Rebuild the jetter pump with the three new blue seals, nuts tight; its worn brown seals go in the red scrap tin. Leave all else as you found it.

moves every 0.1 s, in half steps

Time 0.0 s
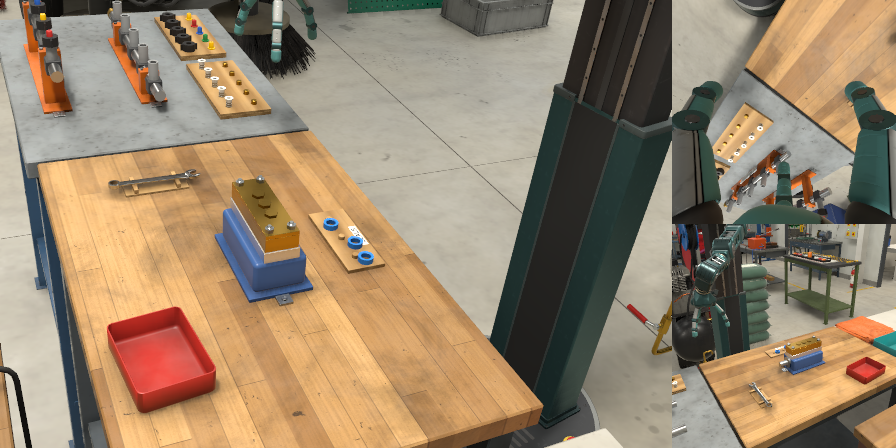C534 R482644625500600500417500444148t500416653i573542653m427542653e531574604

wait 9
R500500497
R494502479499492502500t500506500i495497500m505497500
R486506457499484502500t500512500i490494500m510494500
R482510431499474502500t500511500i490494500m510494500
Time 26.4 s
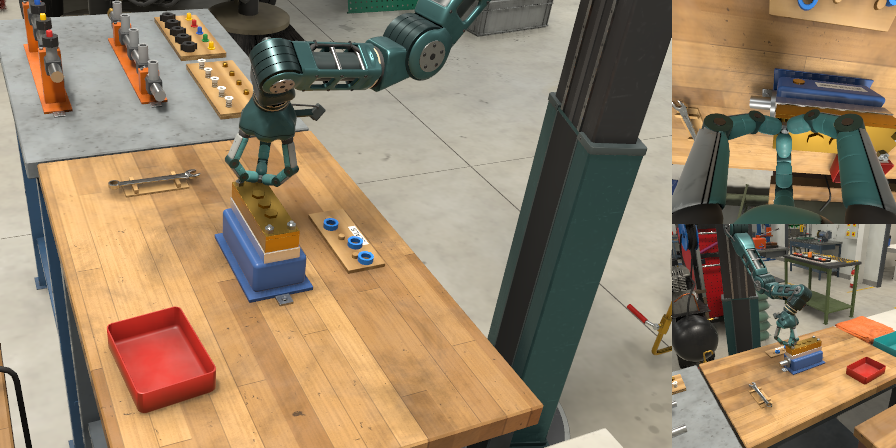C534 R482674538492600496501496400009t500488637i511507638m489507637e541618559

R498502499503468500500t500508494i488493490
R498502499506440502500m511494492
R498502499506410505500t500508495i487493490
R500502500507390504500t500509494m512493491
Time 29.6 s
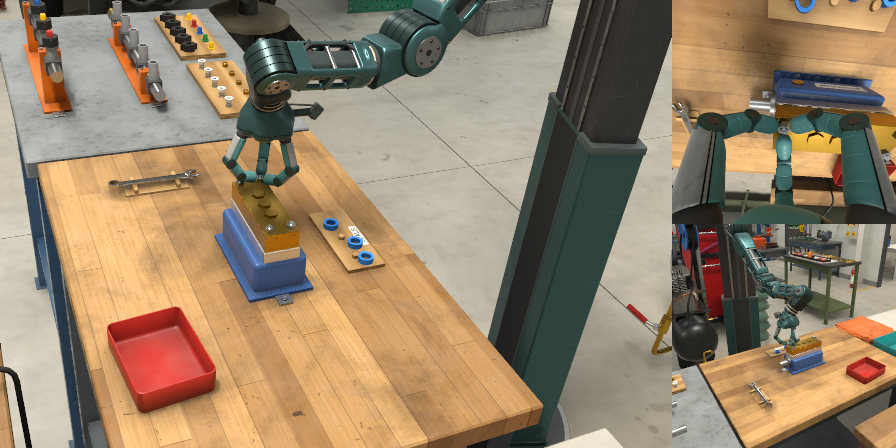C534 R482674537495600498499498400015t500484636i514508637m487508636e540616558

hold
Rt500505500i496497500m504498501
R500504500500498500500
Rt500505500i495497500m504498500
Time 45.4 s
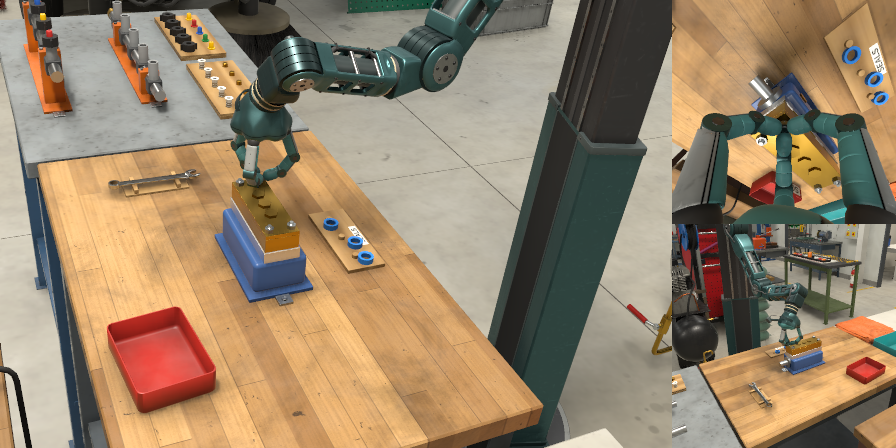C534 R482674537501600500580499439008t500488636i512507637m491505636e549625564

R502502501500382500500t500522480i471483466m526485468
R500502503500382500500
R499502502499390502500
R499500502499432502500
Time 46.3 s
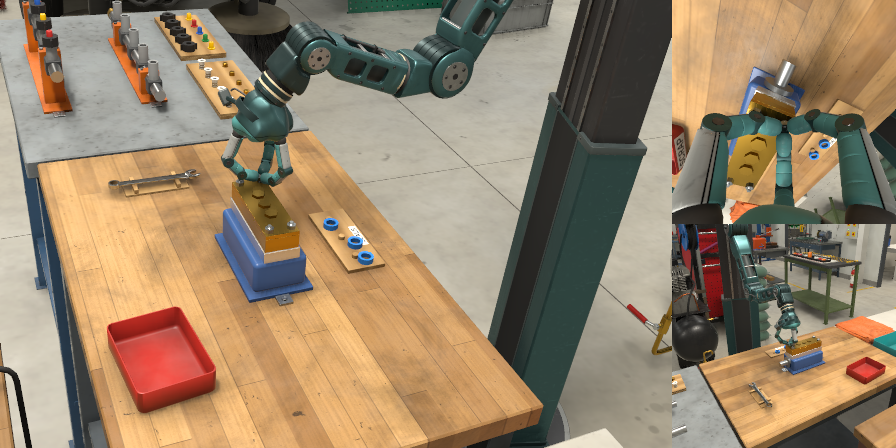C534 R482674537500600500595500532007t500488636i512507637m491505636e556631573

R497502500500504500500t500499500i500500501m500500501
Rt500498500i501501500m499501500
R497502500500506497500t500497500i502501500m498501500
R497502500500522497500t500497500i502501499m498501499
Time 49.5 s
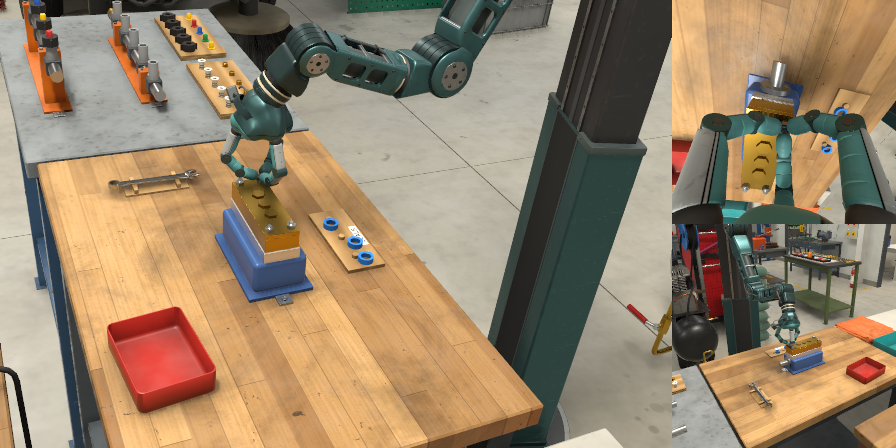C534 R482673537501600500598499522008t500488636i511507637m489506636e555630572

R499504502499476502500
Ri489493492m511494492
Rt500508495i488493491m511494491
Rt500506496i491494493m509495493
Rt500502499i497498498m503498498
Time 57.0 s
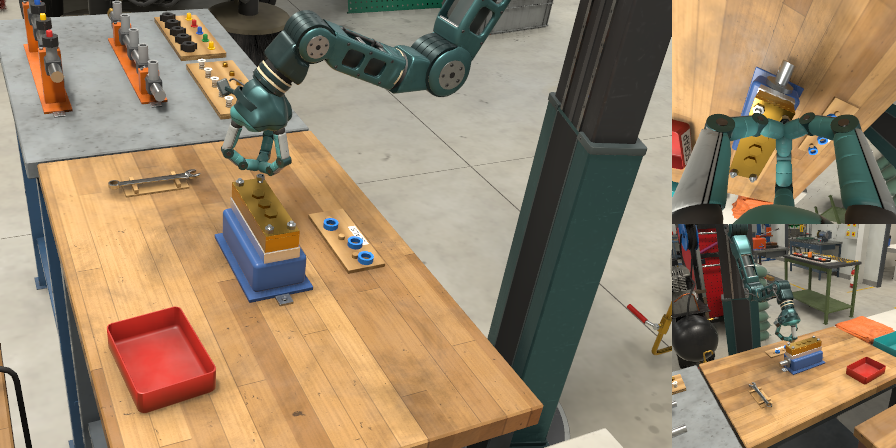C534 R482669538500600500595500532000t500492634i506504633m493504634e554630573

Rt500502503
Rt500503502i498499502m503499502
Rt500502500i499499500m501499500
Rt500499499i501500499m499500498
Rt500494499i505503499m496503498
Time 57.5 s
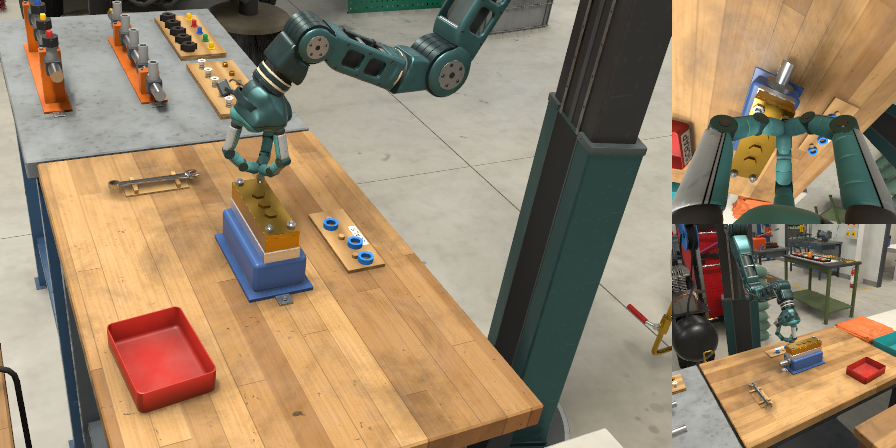C534 R482670537501600500595500532001t500492638i507504637m492504638e554630573

Rt500492499i507504499m493504499
hold
Rm496502500
hold
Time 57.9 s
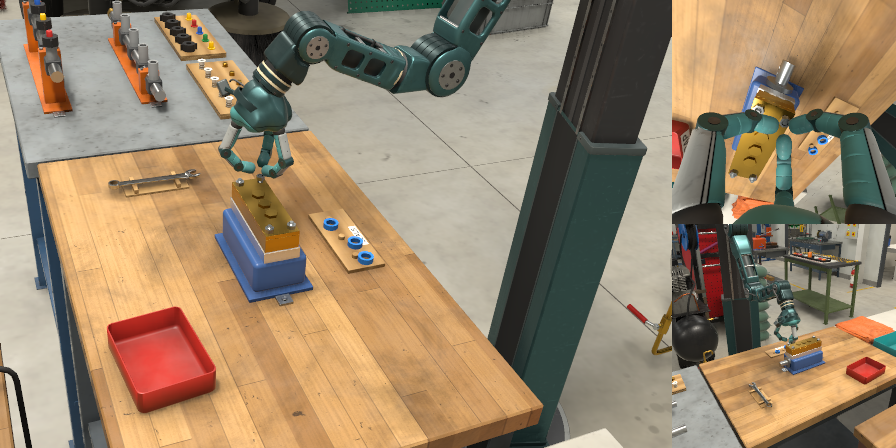C534 R482670537501600500595500532016t500484637i514508636m486508637e554630573

Rt500499500
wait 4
R500498500
hold
hold
hold
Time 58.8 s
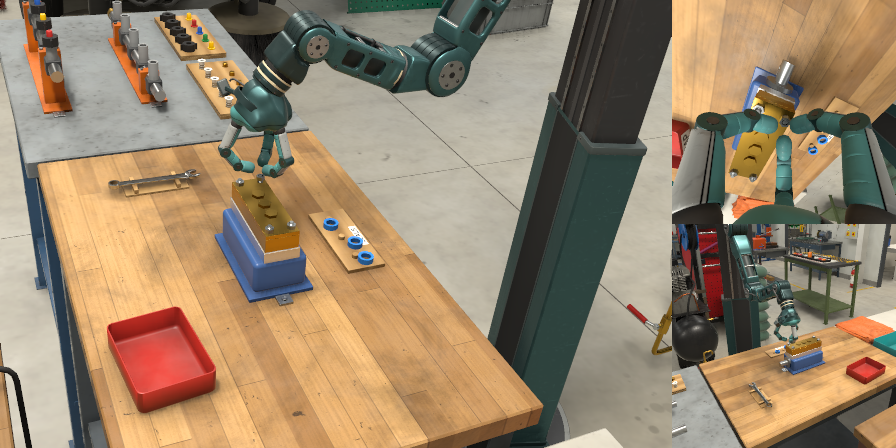C534 R482669537501600500595500532017t500483637i514508636m485508636e554630573

R502500501500512500500
R502504501500526500500
R500508500500544500500
R500508500502562501500
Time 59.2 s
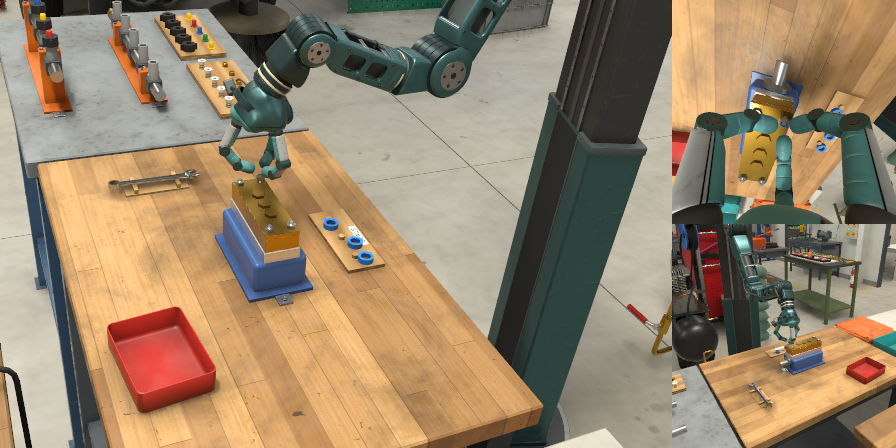C534 R482670538501600500599499513017t500483637i514508636m485508636e554630572

R500510497502576501500
R500512497500582500500
R498510499500578500500
R500508500500570500500
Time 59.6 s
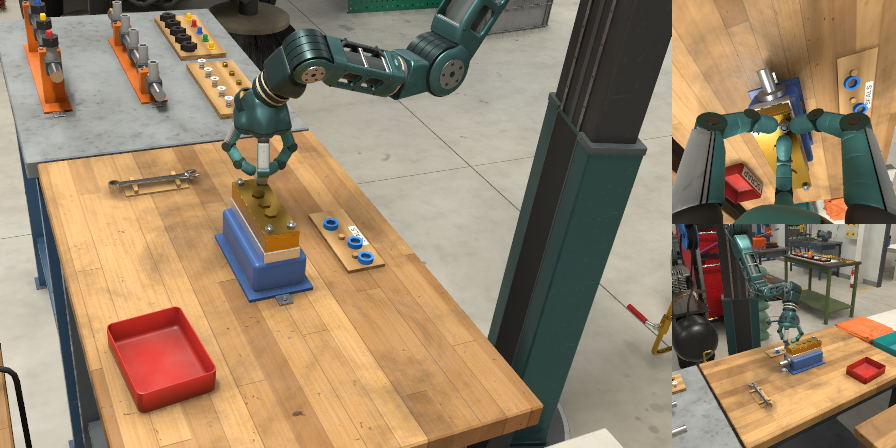C534 R482673537500600500590500456017t500483637i514508636m485508636e552627566

R500506500500552500500
R500504500500534500500
R500502500500516500500
hold
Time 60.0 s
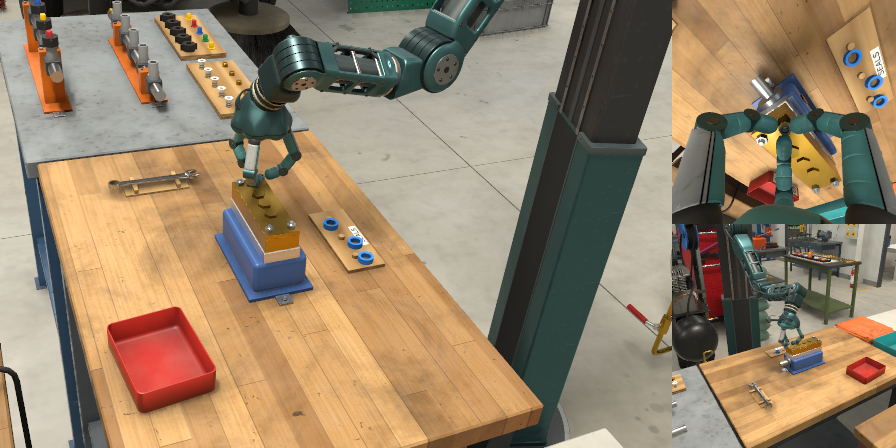C534 R482674538500600500574500433017t500483637i514508636m485508636e549625563

hold
hold
Rt500505500i496498500m504498500
hold
Rt500505500i496498500m504498500
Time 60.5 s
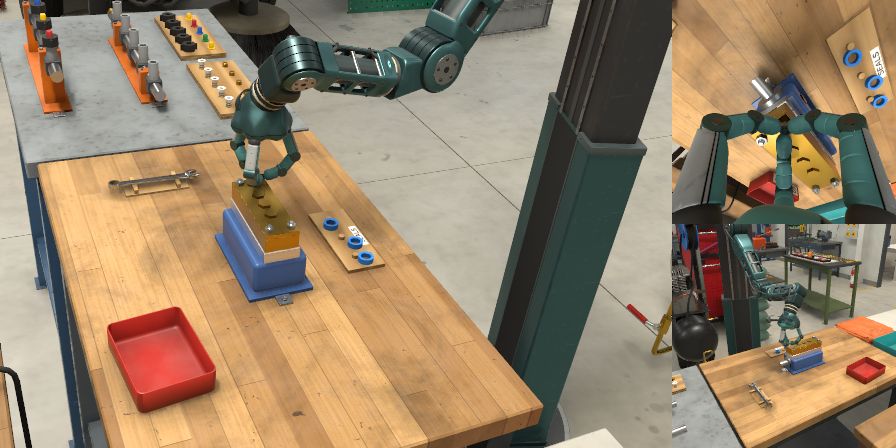C534 R482674538500600500574500433010t500487637i512507637m488507637e549625563

Rt500505500i501500500m504497500
Rt500501498i497498498m502499498
Rt500503496i493496495m506497495
Rt500505495i491495493m508496493
Rt500504497i492496495m506496495
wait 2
R500500500500522500500
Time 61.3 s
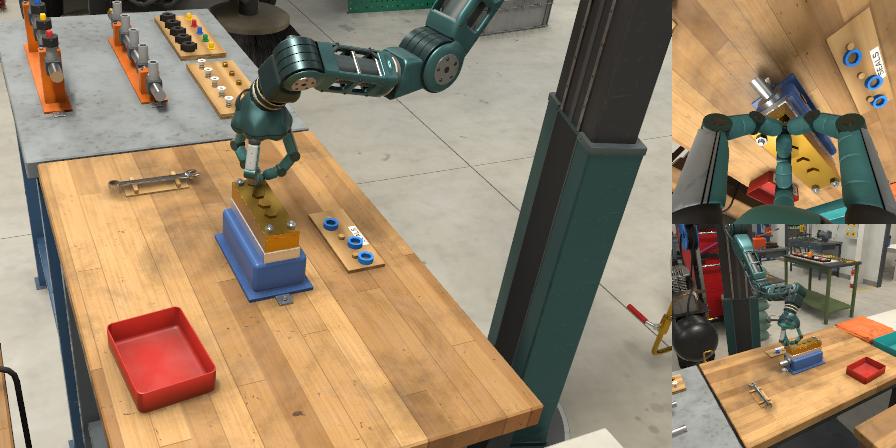C534 R482674538500600500574500433008t500489636i511507636m489506636e549625563

R500500500500562500500
R500500500500576500500
R500500500500562500500i492496494m507496495
R500500500501538498500t500505497i491495493m508496494
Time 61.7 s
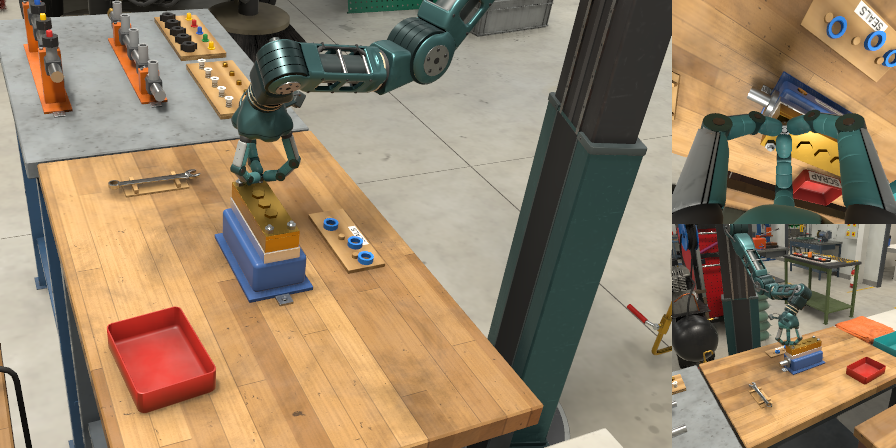C534 R482674538500600499537500407008t500488636i511507636m489506636e543619559

Rt500506496i490494492m509495493
R498500499500478500500t500504498i493496495m507497496
R500500497500434500500
R501500498500404500500i492495494m507496495
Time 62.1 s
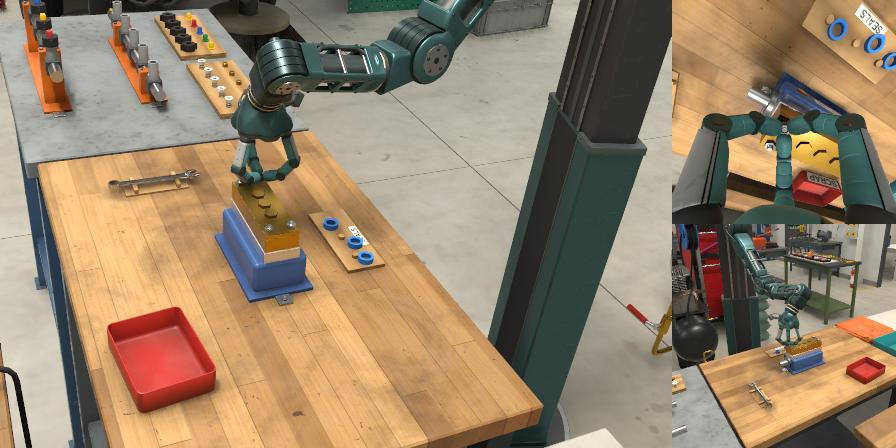C534 R482674538500600500551500414008t500488636i511507636m490506636e545621560

R500502500500394500500t500505497i491495493m508496494
R500502500500394500500t500506496i490494492m509495493
R500502500499394502500
R499502502499396502500
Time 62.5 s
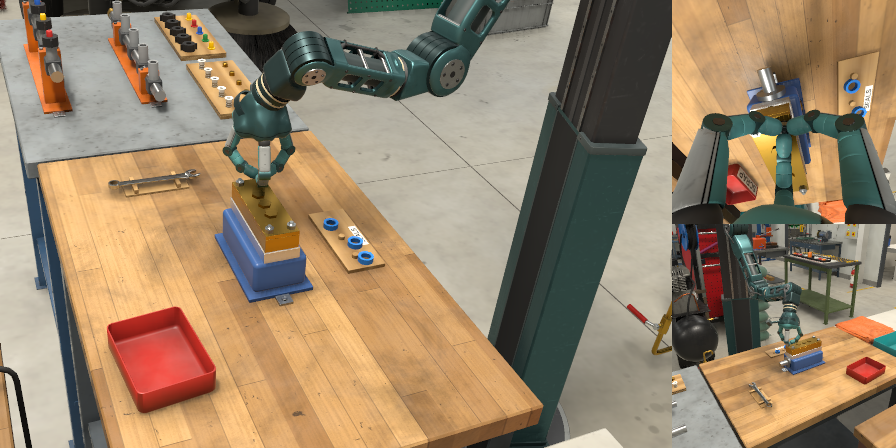C534 R482674537501600500597499476008t500488636i511506636m490506636e553629568

R499502502500396500500
R499500502500420500500
R499498502499462502500
R500496500
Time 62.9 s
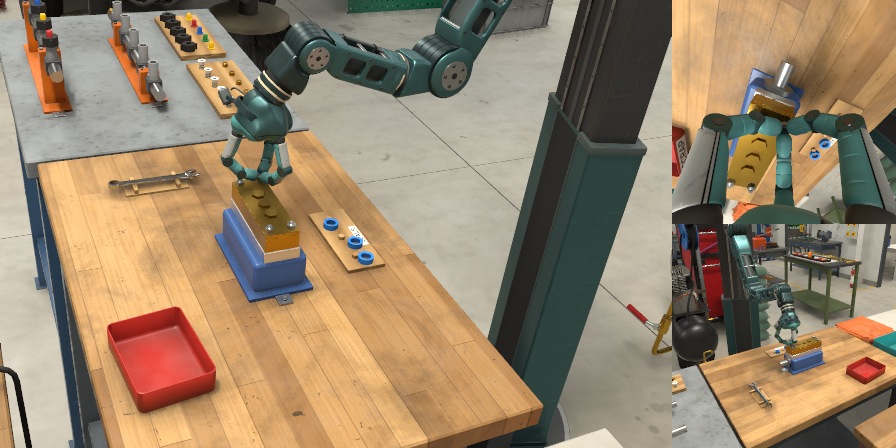C534 R482673537500600500595500531008t500488636i511506636m490506636e555631573

R500492500t500504498i493496495m506497495
R500490500m506497495
R499486502
R499486502m506497495
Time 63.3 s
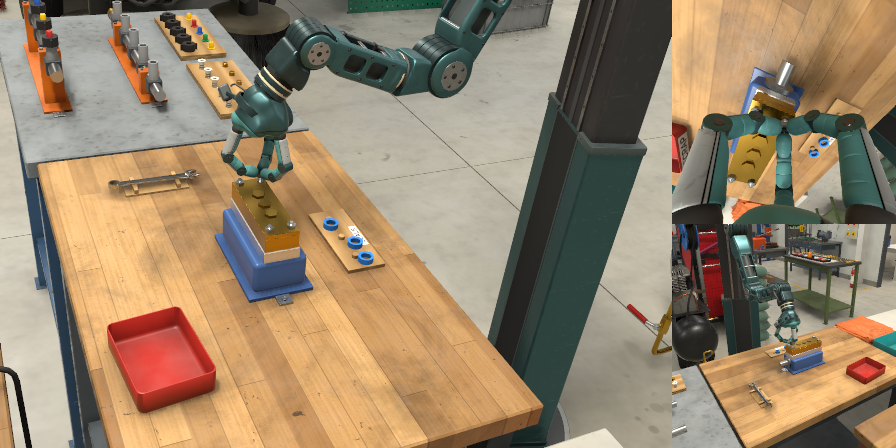C534 R482671537500600500595500531008t500488636i511506636m490506636e555631573

R500488500
R500492500
hold
hold
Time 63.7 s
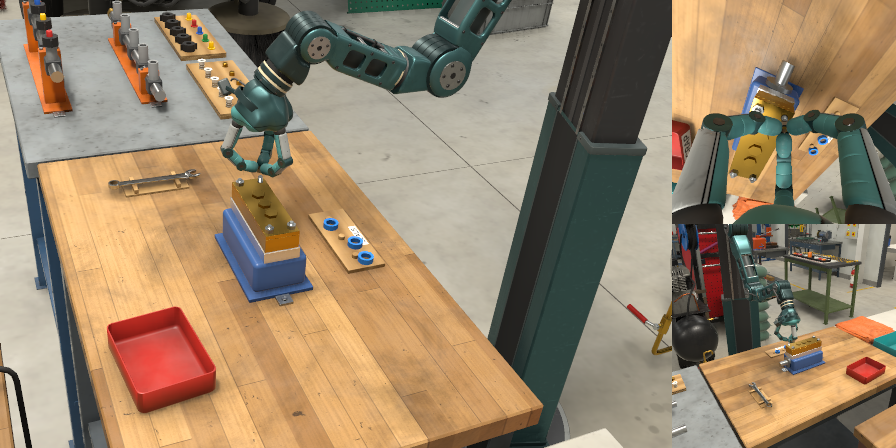C534 R482669538500600500595500531008t500488636i511506636m490506636e555631573

R500500500
hold
R504498508
R511496525500504500500
R520508545500512500500
R527532564500516500500
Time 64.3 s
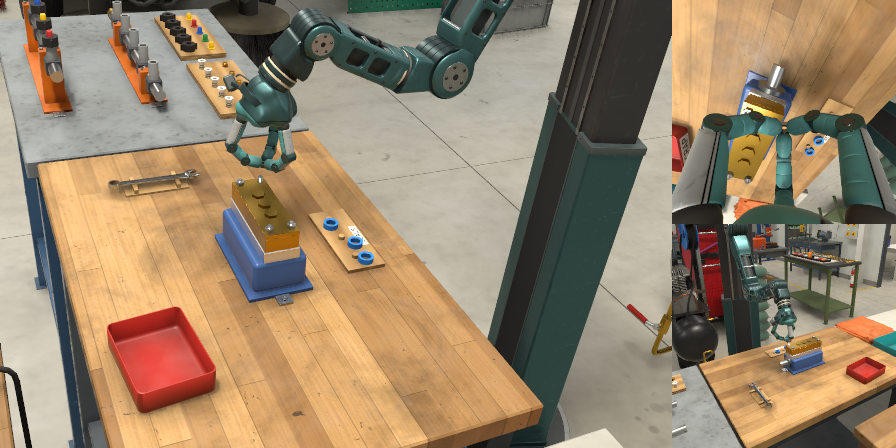C534 R484670543500600500596500527008t500488636i511506636m490506636e558632575

R531554572500518500500
R530568571500518500500
R526578563500514500500
R522588552501512498500
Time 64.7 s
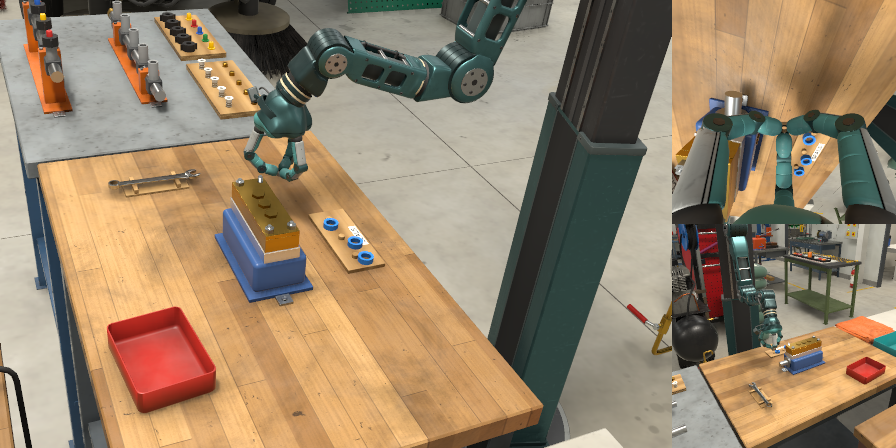C534 R490684558500600500599500515008t500488636i511506636m490506636e569637583

R516586537500510500500
R509576523t500504497i493495494m507496495
R504560511500502500500t500505496i492494493m508496494
R500542503t500506496i491494492m509495493
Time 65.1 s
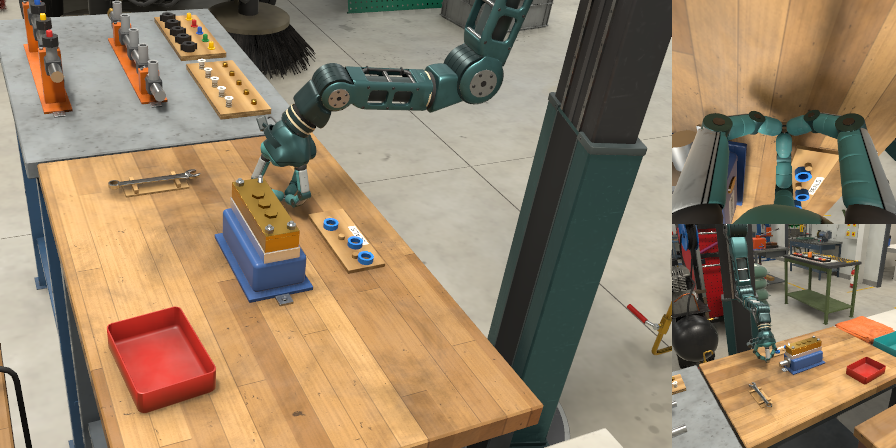C534 R493701564501600500599499511008t500488636i511506636m490506636e573638586

R500524500i492494493m508496494
Rt500504498i493495495m506497496
Ri493495495
Ri493495495
R500502500t500504497
Rt500502499i496498498m503498498
Rt500500501i499500500m501500500
Rt500499500i501500500m499500500
Rt500498500i502501500m498501500
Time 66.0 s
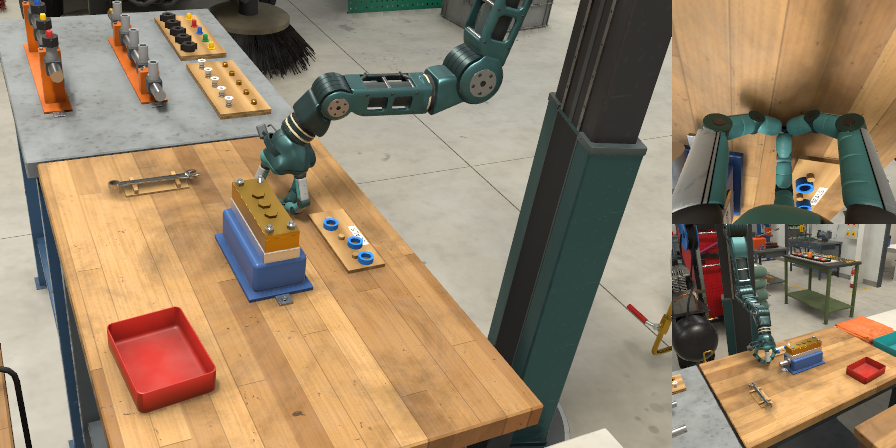C534 R493704564500600500599500510008t500488637i511506636m489506636e572638586

Rt500497500i503502500m497502500
Rt500497500i503502500m497502500
Rt500497500
hold
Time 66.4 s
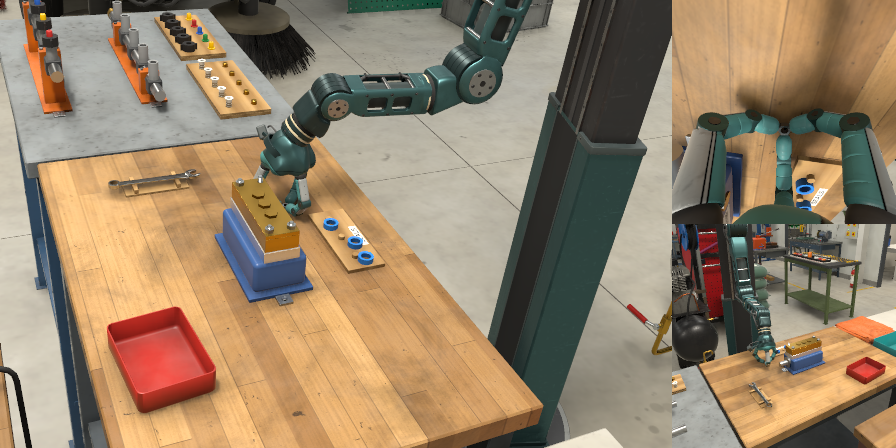C534 R493704564501600500599499510015t500484636i514508636m486508636e573638586

R500488500
R498470499m499501500
R499450489500508500500
R499432473501518498500
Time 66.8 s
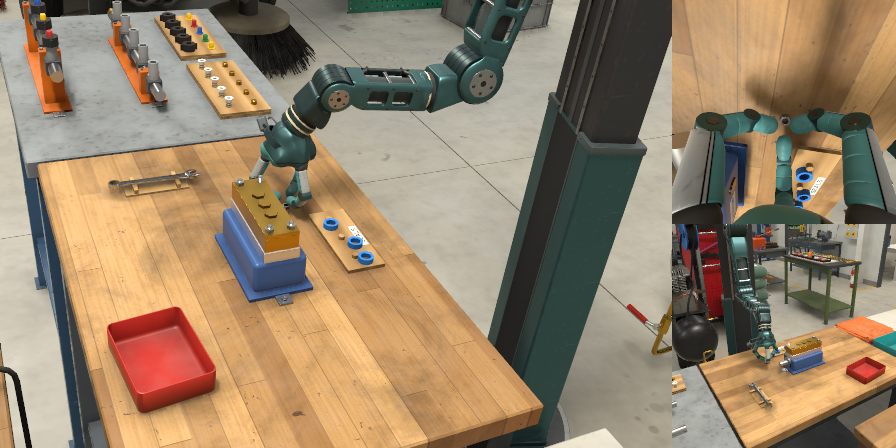C534 R493698563500600500600500508017t500483636i515509636m485508636e573638586

R497422456503528497500
R496422439503536497500
R495426431501542496500
R493430427502546494500
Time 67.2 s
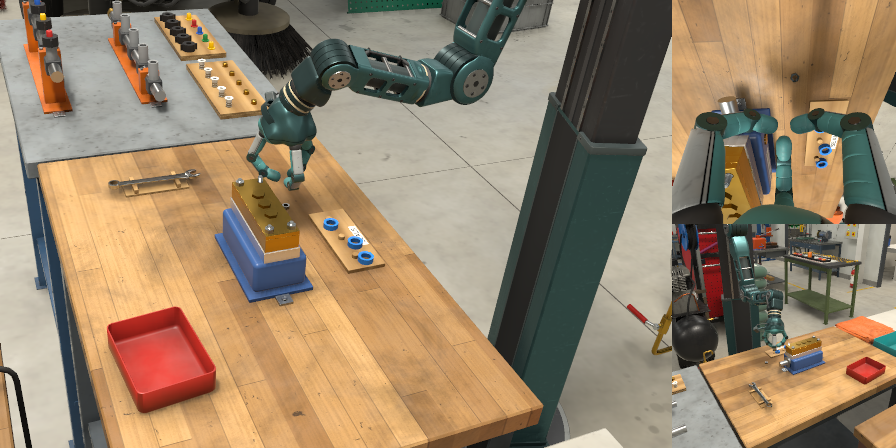C534 R492681551502600500598498482018t500483636i515509636m485509636e565636578

R494434422502550494500
R495438421501550493500
R495440421499552494500
R495440418499552494500
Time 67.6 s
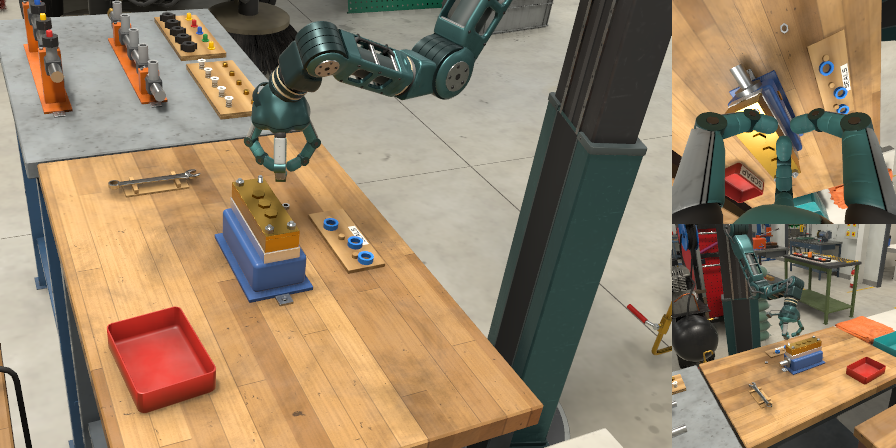C534 R491667534506600499584494446018t500483636i515509636m485509636e553627563

R493444417499548494500
R493446414498542493500
R493450414498538493500
R493456414498534493500
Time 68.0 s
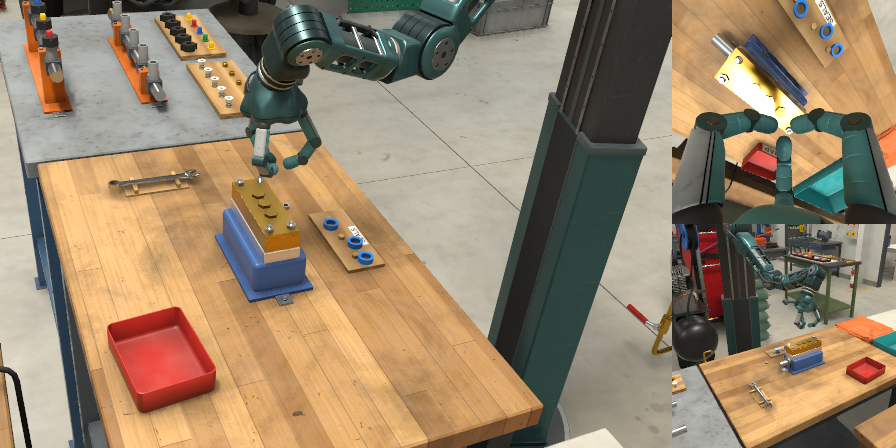C534 R490655515510599496562491422018t500483636i515509636m485509636e542611547

R495468424497534495500
R497484441497540497500
R498496465498540499500
R500504484498536499500
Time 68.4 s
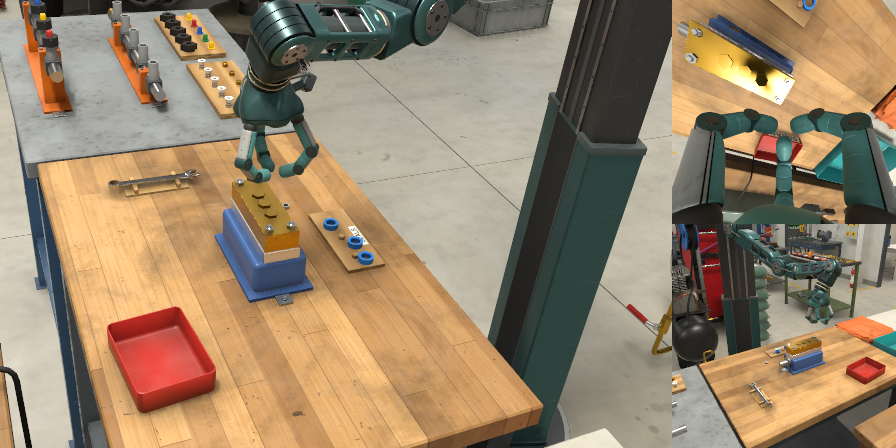C534 R489651501511599492537488408018t500483636i515509636m485509636e536594537

R500506497498524499500
R499504502500510500500
hold
R500500500500500500500
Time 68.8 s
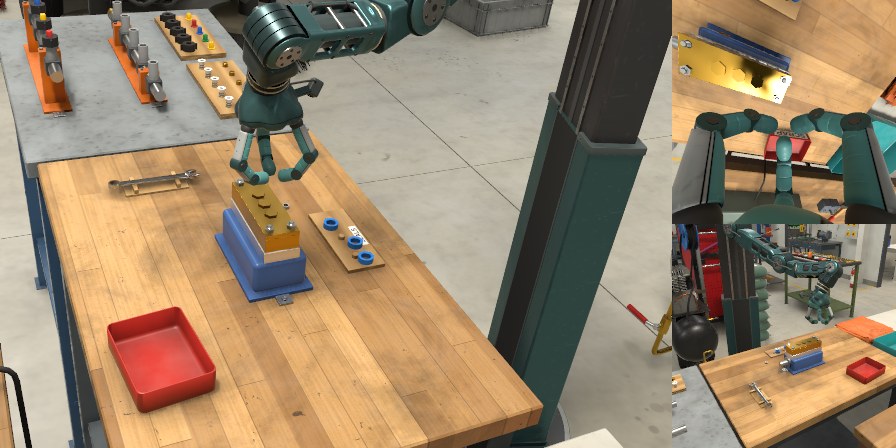C534 R489652501510599490526488404018t500483636i515509636m485509636e534591536

hold
R500504500
R500516500e500516500
R500532500e500534500
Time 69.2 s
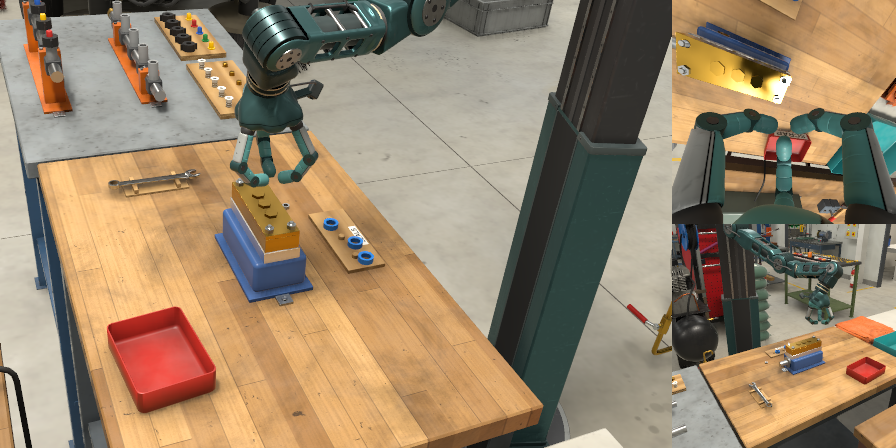C534 R489653501510599490526488404018t500483636i515509636m485509636e534592536

R500546500e500544500
R500552500e500542500
R500548500e500538500
R500538500e500536500
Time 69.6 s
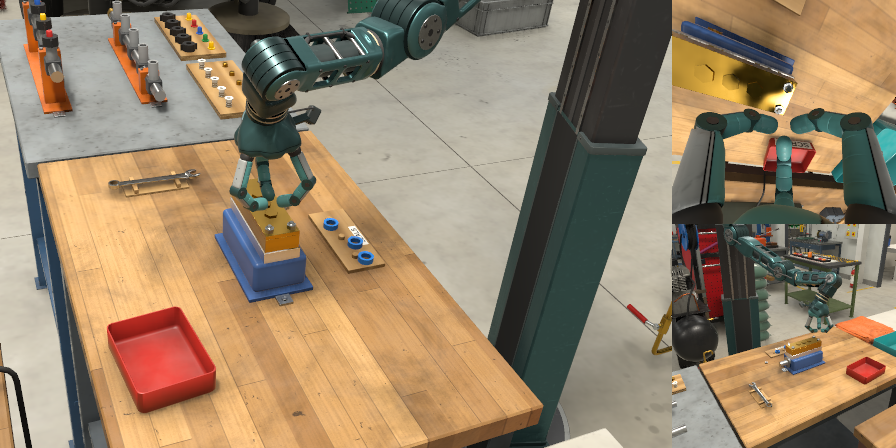C534 R489664501510599490527488404018t500483636i515509636m485509636e534601536

R500534500e500538500
R500528500e500540500
R500516500e500530500
hold
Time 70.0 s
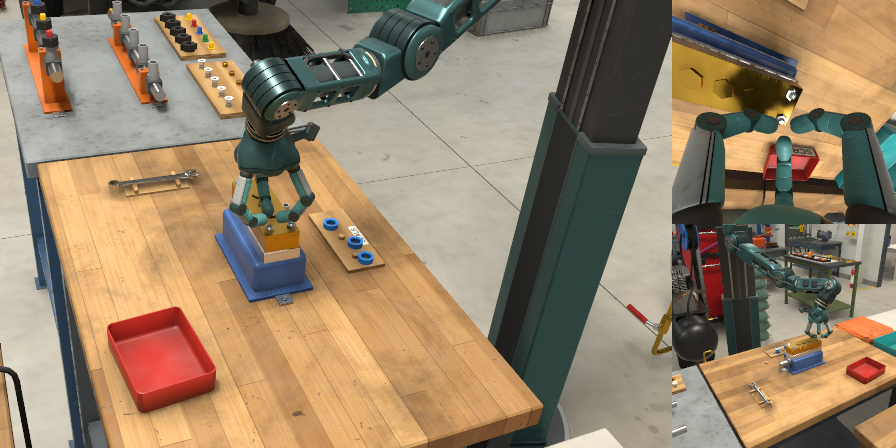C534 R489670501510599490526488404018t500483636i515509636m485509636e534609536

hold
hold
hold
R499506502
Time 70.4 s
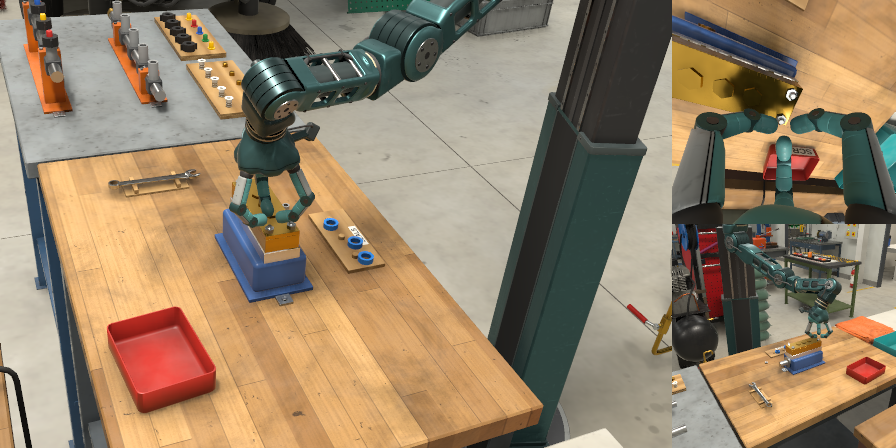C534 R489670501510599490527488404018t500483636i515509636m485509636e534609536

R499510502
R499516502
R502520501
R502518501
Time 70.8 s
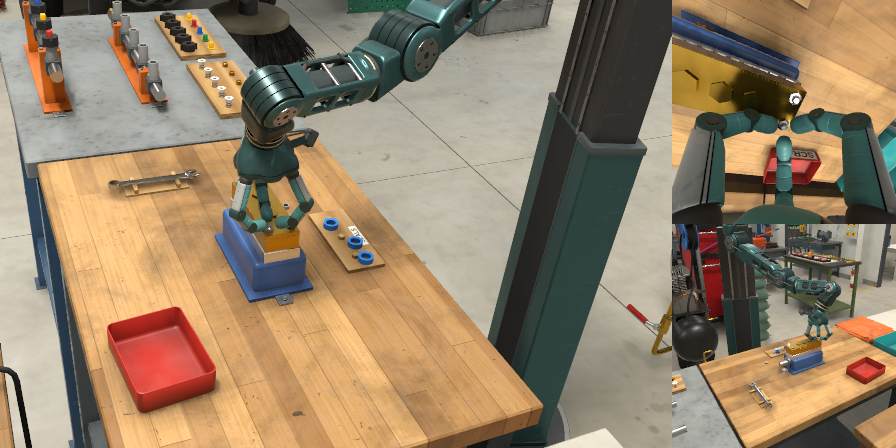C534 R489673501510599490527488404018t500483636i515509636m485509636e534609536

R500514500
hold
hold
Rt500502500i498499500m502499500
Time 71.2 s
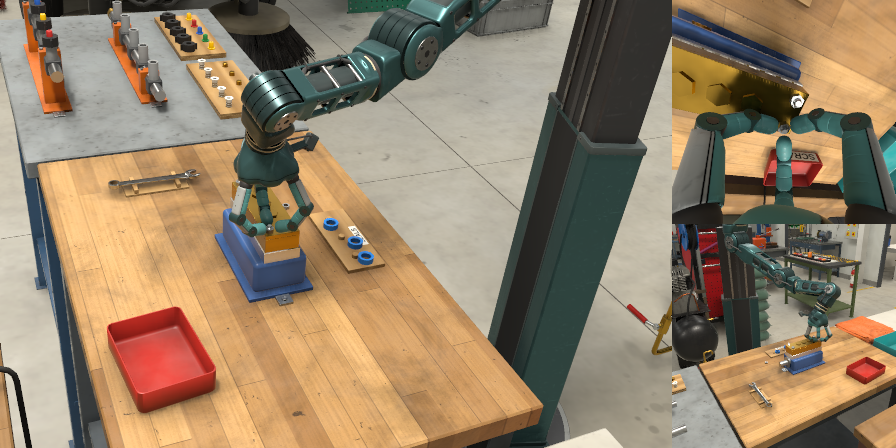C534 R489674501510599490526488404017t500484636i515509636m485509636e534609536

R500504500500498500500t500505500i496498500m504498500
hold
R500502500498494499500t500504500i496498500m504498500
R500500500498478499500t500499500i496498500m504498500
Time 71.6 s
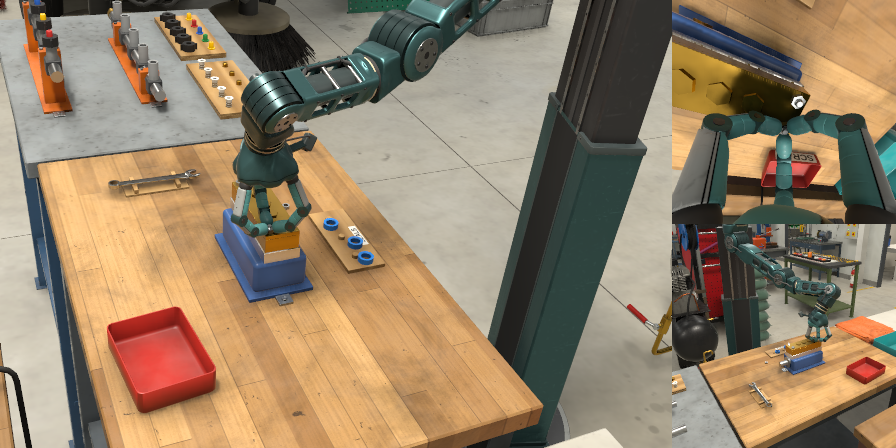C534 R489674501511599491531488406009t500488636i511507637m488507636e534609536

R500500500500458500500t500502498i496498497m504498497
R500502500500428500500
R500504500500402500500
R500502500500390500500t500503499i496498497m504498497
